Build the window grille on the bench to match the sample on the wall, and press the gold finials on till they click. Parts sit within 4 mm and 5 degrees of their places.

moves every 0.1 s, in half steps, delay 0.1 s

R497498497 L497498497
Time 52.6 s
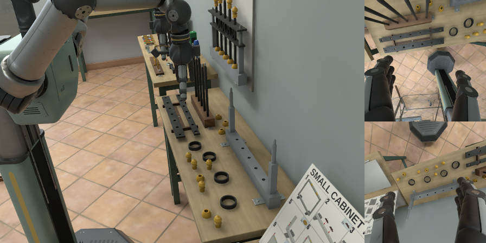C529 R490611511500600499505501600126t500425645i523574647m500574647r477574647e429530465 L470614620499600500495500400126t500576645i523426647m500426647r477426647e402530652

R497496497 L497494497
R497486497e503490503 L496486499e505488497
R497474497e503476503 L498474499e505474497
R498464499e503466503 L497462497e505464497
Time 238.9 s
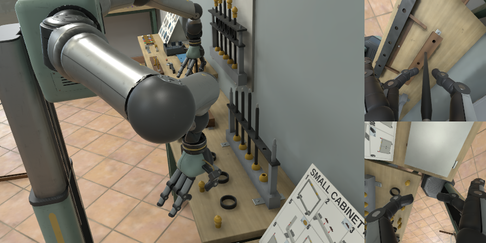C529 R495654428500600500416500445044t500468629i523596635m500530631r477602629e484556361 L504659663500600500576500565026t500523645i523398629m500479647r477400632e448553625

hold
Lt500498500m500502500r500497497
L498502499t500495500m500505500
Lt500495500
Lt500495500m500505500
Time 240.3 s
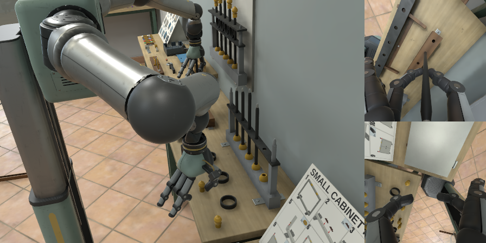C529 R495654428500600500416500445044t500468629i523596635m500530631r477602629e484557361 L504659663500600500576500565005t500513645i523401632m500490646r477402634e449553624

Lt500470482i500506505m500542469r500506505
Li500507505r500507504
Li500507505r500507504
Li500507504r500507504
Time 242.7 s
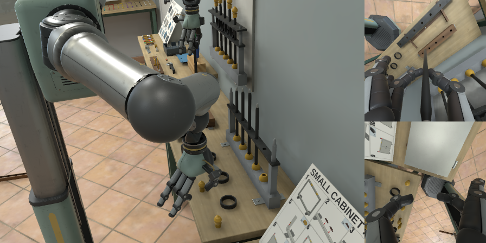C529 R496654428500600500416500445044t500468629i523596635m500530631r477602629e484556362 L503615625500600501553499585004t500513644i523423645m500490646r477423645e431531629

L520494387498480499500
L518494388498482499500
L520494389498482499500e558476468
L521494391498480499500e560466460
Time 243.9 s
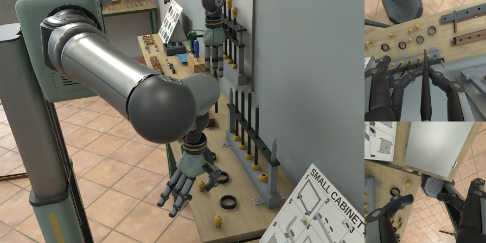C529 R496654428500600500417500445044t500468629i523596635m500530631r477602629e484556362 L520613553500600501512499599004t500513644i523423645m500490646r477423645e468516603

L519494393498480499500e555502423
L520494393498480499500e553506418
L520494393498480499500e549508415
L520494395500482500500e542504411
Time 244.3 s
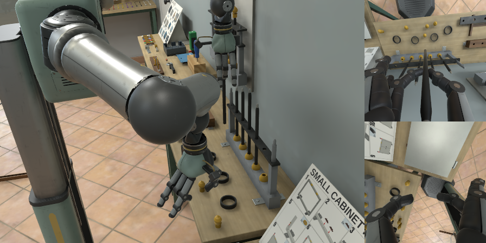C529 R496654428500600500417500445044t500468629i523596635m500530631r477602629e484556361 L525612529499600500496500600004t500513644i523423645m500490646r477423645e480515586

L521494398500482500500e533492401
L524496401499484497500e524492401
L534496412499488497500e521502404
L541496429
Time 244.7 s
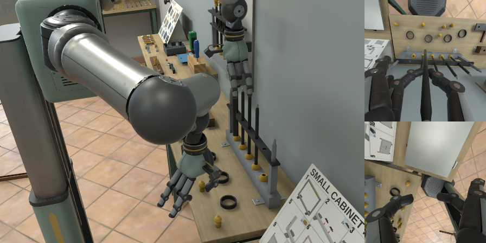C529 R495655428500600500417500445044t500468629i523596635m500530631r477602629e484556362 L533612504499600501482499598004t500513644i523423645m500490646r477423645e489515560

L548498439498498499500
L548500448
L538498459
L523496472
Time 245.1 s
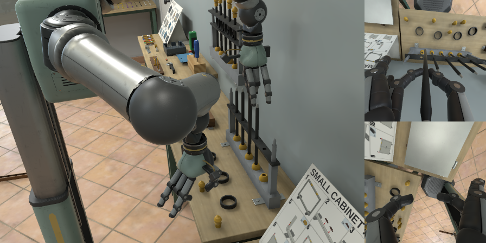C529 R496655428500600500417500445044t500468629i523596635m500530631r477602629e484556362 L543612492499600500481500598004t500513644i523423645m500490646r477423645e491519543

L510498486
hold
hold
hold
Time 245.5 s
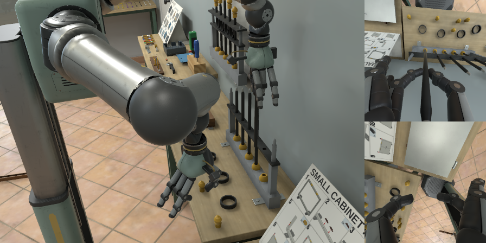C529 R495654428500600500417500445044t500468629i523596635m500530631r477602629e484556362 L545612490500600500481500598004t500513644i523423645m500490646r477423645e492520540

hold
hold
L495496503
L494496505
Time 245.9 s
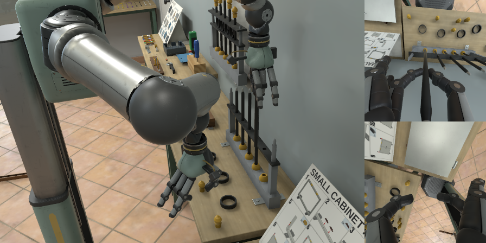C529 R496654428500600500416500445044t500468629i523596635m500530631r477602629e484556362 L545612490500600500481500598004t500513644i523423645m500490646r477423645e492520540

hold
hold
hold
L497498503
L505498504
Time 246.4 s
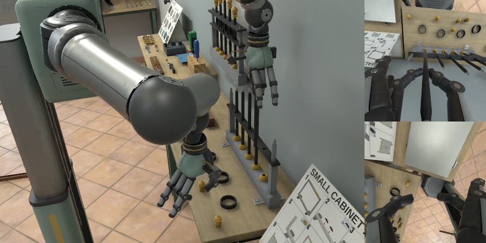C529 R496654428500600500417500445044t500468629i523596635m500530631r477602629e484556362 L545612491500600500481500598004t500513644i523423645m500490646r477423645e492520541

L520498504503500499500
L530500505
L530504505
L522508505
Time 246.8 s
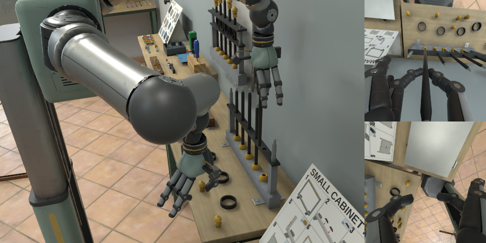C529 R495654428500600500416500445044t500468629i523596635m500530631r477602629e484556362 L550613491500600501481499598004t500513644i523423645m500490646r477423645e492521536

L507512504
L497514503
L494512505
L495508503
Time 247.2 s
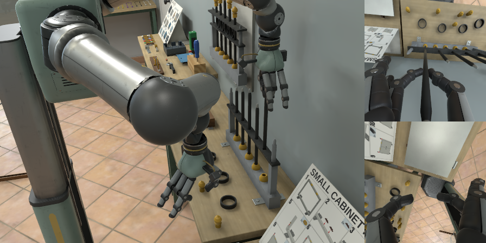C529 R496654428500600500416500445044t500468629i523596635m500530631r477602629e484556362 L553616491500600501482499598004t500513644i523423645m500490646r477423645e492524534

hold
hold
hold
hold
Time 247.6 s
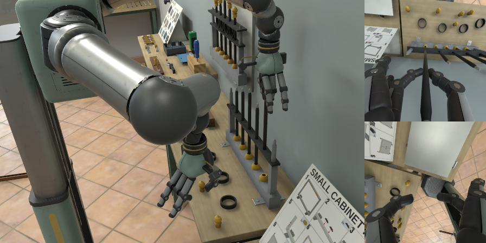C529 R496654428500600500417500445044t500468629i523596635m500530631r477602629e484556362 L553617491500600501481499598004t500513644i523423645m500490646r477423645e493525534

hold
hold
L496496505
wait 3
L495530503
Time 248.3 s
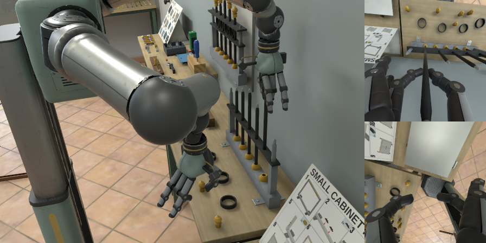C529 R496654428500600500417500445044t500468629i523596635m500530631r477602629e484556362 L553617492500600501481499598004t500513644i523423645m500490646r477423645e493525534

L495564503502500501500
L495586503
L495588503
L495574503
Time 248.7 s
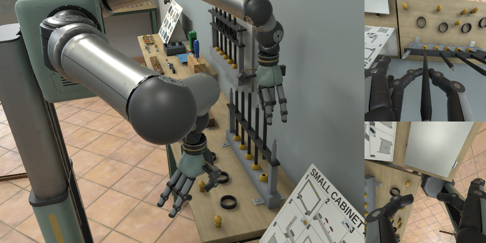C529 R495654428500600500416500445044t500468629i523596635m500530631r477602629e484556362 L553629492500600502481498598004t500512644i523423645m500490646r477423645e494533533

L495554503
L495534503
L495522503
L495510503
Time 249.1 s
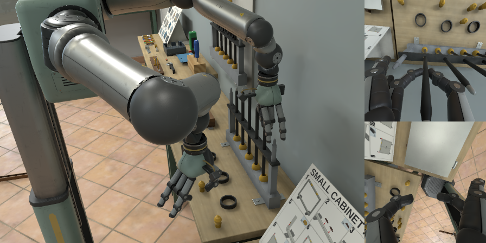C529 R496654428500600500417500445044t500468629i523596635m500530631r477602629e484556362 L553643492500600502482498598004t500513644i523423645m500490646r477423645e495542532

hold
hold
hold
L495492503
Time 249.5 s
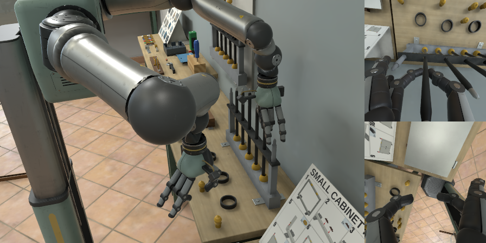C529 R495654428500600500416500445044t500468629i523596635m500530631r477602629e484556362 L553643492500600502481498598004t500512644i523423645m500490646r477423645e495543531

L495482503
L495482503
hold
hold
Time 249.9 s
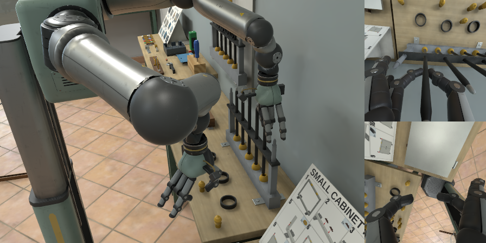C529 R496655428500600500417500445044t500468629i523596635m500530631r477602629e484556362 L553642492500600502482498598004t500512644i523423645m500490646r477423645e495541532

hold
L494498505497500497500
L492498506495500494500
L494502506
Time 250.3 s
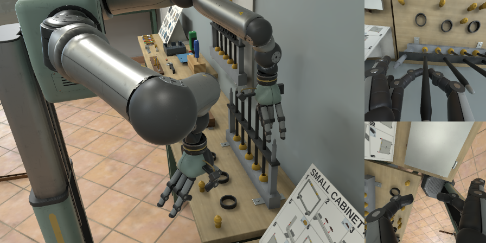C529 R496654428500600500417500445044t500468629i523596635m500530631r477602629e484556362 L552642492501600501482499598004t500512644i523423645m500490646r477423645e495541534

L495506503
L496510501
L497510501
hold
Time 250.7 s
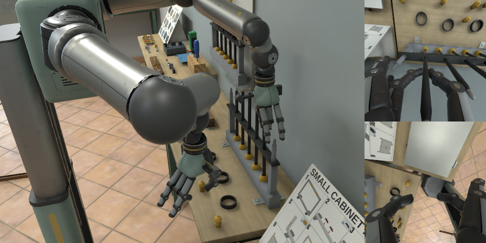C529 R496654428500600500417500445044t500468629i523596635m500530631r477602629e484556362 L552643492503600500481501598004t500512644i523423645m500490646r477423645e496541536

hold
L495496503
hold
hold
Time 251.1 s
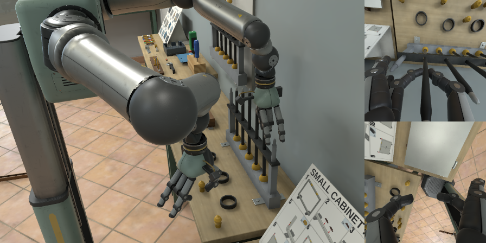C529 R496654428500600500416500445044t500468629i523596635m500530631r477602629e484556362 L552644492502600500481501598004t500512644i523423645m500490646r477423645e496542536

L497504501501500503500
L499510502
L497510501501500503500
L497508501
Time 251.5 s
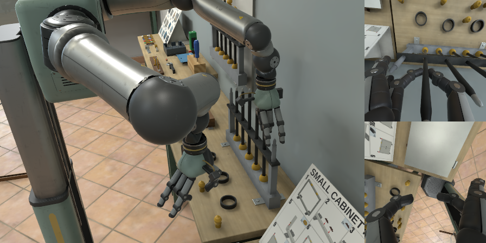C529 R496654428500600500417500445044t500468629i523596635m500530631r477602629e484556362 L552646492501600500482500598004t500512644i523423645m500490646r477423645e496544534

L497510503
L497512503
L495506503e500522492
L495500503e500516494
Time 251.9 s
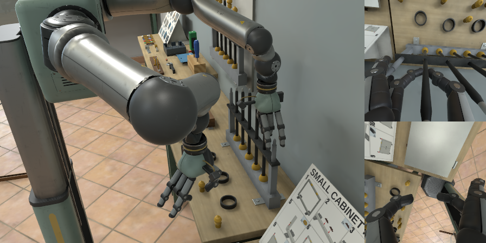C529 R496654428500600500416500445044t500468629i523596635m500530631r477602629e484556362 L553649492500600501482499598004t500512644i523423645m500490646r477423645e495546532

Le498510493
hold
hold
L495514503
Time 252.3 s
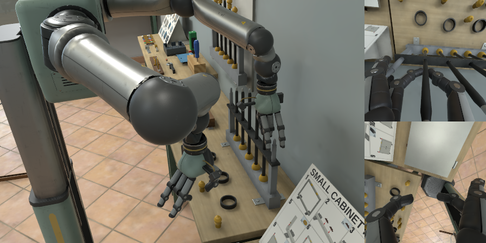C529 R496654428500600500417500445044t500468629i523596635m500530631r477602629e484556362 L553649492501600500482500598004t500512644i523423645m500490646r477423645e495548533

L495530503
L496536501
L497532503
L495528503
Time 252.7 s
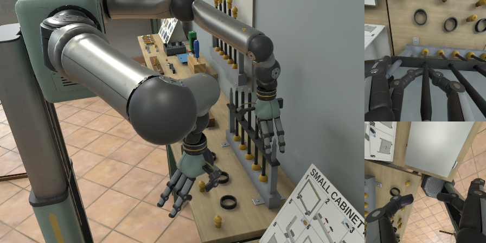C529 R496654428500600500416500445044t500468629i523596635m500530631r477602629e484556362 L553655492501600501482500598004t500512644i523423645m500490646r477423645e495552531

L495518503
L495508503
hold
hold
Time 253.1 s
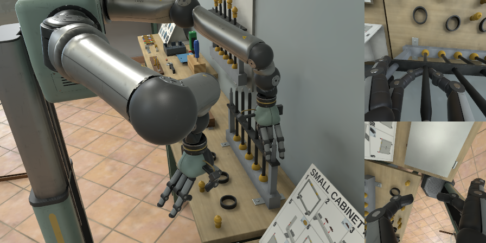C529 R495654428500600500416500445044t500468629i523596635m500530631r477602629e484556362 L553660492501600501482500598004t500512644i523423645m500490646r477423645e494556529

hold
Rt500499502i500504497m500502502
Rt500491510m500511510
Rt500479516m500527516
Rt500466515i500504496m500533514
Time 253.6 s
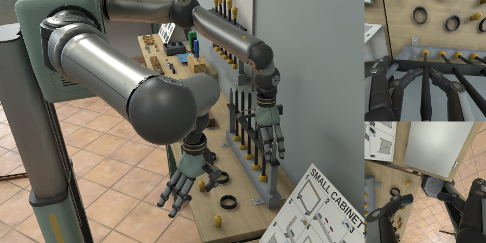C529 R496654428500600500416500445049t500466632i523598633m500533634r477602629e484556362 L553660492501600501482499598004t500512644i523423645m500490646r477423645e494556529

Rt500467508i500504497m500529507
Rm500520500
Rt500486498i500504496
Ri500502498
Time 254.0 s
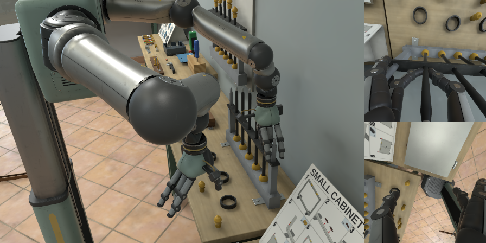C529 R495654428500600500417500445121t500431646i523601631m500569647r477602629e484556362 L553660492501600501482499598004t500512644i523423645m500490646r477423645e494556529

hold
hold
L495496503
hold
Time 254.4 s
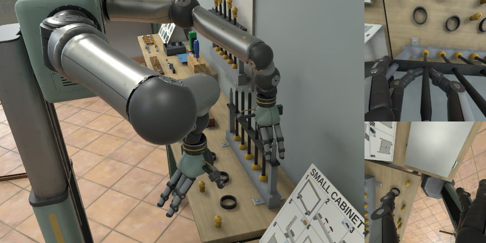C529 R495654428500600500417500445126t500425645i523603629m500574646r477602629e484556362 L553660492501600501482499598004t500512644i523423645m500490646r477423645e494556529

hold
hold
Rt500504500m500497500 L497498503t500482491m500528483
Rt500507500m500493500 Lt500497499m500506498
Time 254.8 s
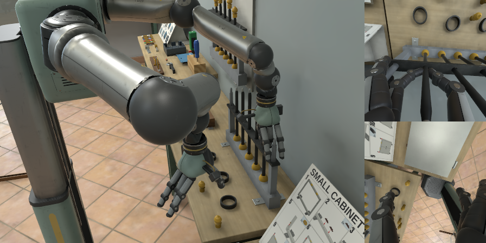C529 R496654428500600500417500445126t500424645i523603629m500574646r477602629e484556362 L553660492501600501482499598004t500512644i523423645m500490646r477423645e494556530

Rt500510500m500490500 Lt500501500m500500501
Rt500511500m500489500 L495498503m500499500
Rt500510500m500490500 Lt500500499
Rt500508500m500489500 Lt500500499m500500499
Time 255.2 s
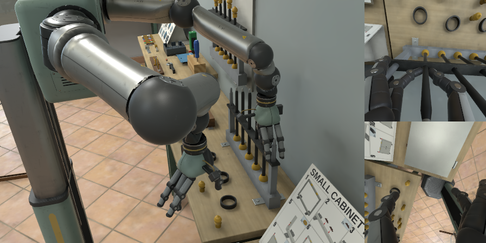C529 R495654428500600500416500445109t500436645i523603629m500562647r477602629e484556362 L553659492500600501482499598009t500515645i523423645m500488647r477423645e494556529

Rt500506500m500489500 Lt500504499i500497499m500496499r500497499
Rt500506500m500488500 Lt500509500i500487493m500491499r500487493
Rt500507500m500489500 Lt500510501i500486492m500490500r500483491
Rt500507500m500488500 Lt500506501i500486492m500494501
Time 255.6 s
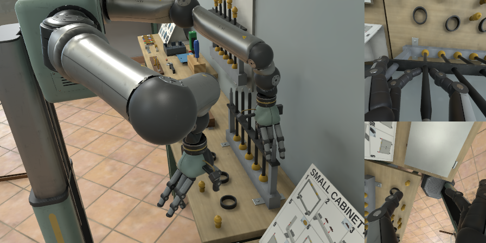C529 R495654428500600500416500445088t500443645i523603629m500549647r477602629e484556362 L553659492500600501482499598019t500519644i523416642m500483646r477417642e494556529

Rt500508500m500488500 Li500487491r500489492
Rt500509500m500488500 Li500489492r500490492
Rt500509500m500488500 Li500492494
Rt500509500m500488500
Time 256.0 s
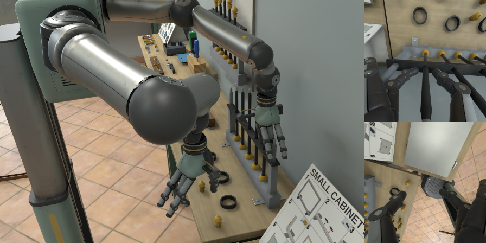C529 R495654428500600500417500445067t500451645i523603629m500535647r477602629e484556362 L553659492500600501482499598027t500523645i523401632m500478647r477402632e494556529

Rt500509500m500488500
Rt500509500m500493500 Lr500499499
Rt500510500m500495500 Li500499499r500499499
Rt500511500m500496500
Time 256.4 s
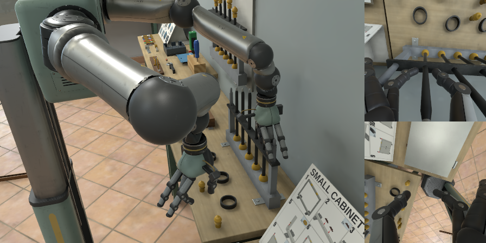C529 R495654428500600500417500445045t500461646i523603629m500523647r477602629e484556362 L553659492500600501482499598027t500524645i523398630m500478647r477398630e494556529

Rt500512500
Rt500512499
Rt500503499i500499501m500495499
Rt500511496i500496503m500483493r500497503
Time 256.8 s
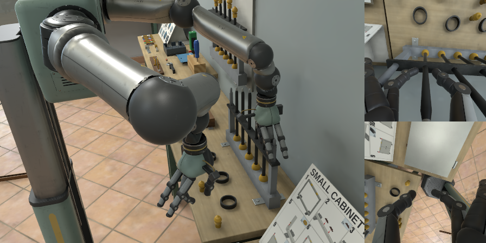C529 R495654428500600500416500445030t500473645i523603629m500520647r477602629e484556362 L553659492500600501482499598027t500524645i523398629m500478647r477398629e494556529

Rt500503500i500500501m500501500r500501500
Rt500504500
hold
Rt500501501m500504501
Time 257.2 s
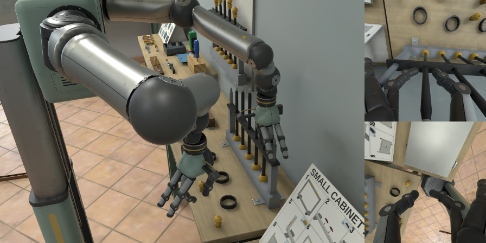C529 R495654428500600500416500445023t500477644i523602630m500518646r477602630e484556362 L553659492500600501482499598027t500524645i523398629m500478647r477398629e494556529

hold
hold
R499500504502500501500 L497490503
R505508512504502501500 L495464503
R509514519504502501500 L495434503
